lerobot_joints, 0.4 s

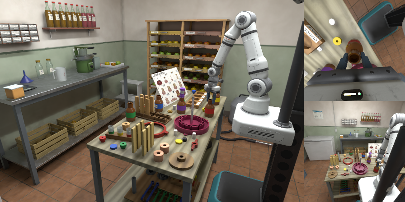R joints 20 16 143 0 21 -81, 353 -107 126, 0 0 -100, -87 50 0, 40. Torso joints 518. Base. Camera 135 1318 647, 42 -84 -35, -90 -45 0
{"j1.pos": 20.2, "j2.pos": 16.0, "j3.pos": 143.4, "j4.pos": 0.4, "j5.pos": 20.6, "j6.pos": -80.7, "grip.pos": 36, "t1.pos": 518.4, "forward.pos": 0.0, "left.pos": 0.0, "turn_left.pos": 0.0}

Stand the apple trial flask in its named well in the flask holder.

{"j1.pos": 20.2, "j2.pos": 15.2, "j3.pos": 143.3, "j4.pos": 0.4, "j5.pos": 21.6, "j6.pos": -80.2, "grip.pos": 27, "t1.pos": 518.5, "forward.pos": 0.0, "left.pos": 0.0, "turn_left.pos": 0.0}
